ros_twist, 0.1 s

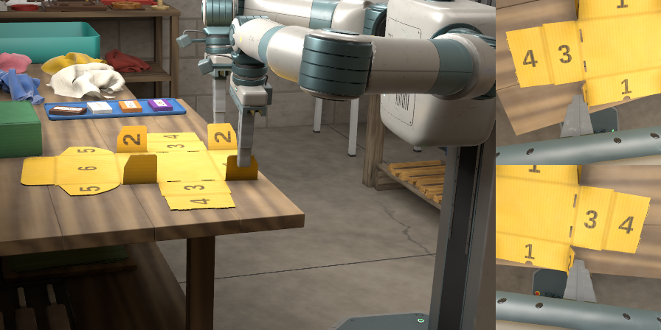R 491 -159 53, -1 11 -99, 1 -99 -11, 0. L 488 111 54, 0 -12 -99, 1 -99 12, 0. Base. Camera 816 1655 549, -20 -93 -30, -98 20 3

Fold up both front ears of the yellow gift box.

right_twist: {linear: {x: -0.007, y: 0.111, z: -0.045}, angular: {x: 0.43, y: 0.00, z: 0.00}}
right_gripper: {position: 0.000}
left_twist: {linear: {x: -0.001, y: -0.106, z: -0.045}, angular: {x: -0.42, y: -0.03, z: -0.01}}
left_gripper: {position: 0.000}
cmd_vel: {linear: {x: 0.000, y: 0.000}, angular: {z: 0.00}}
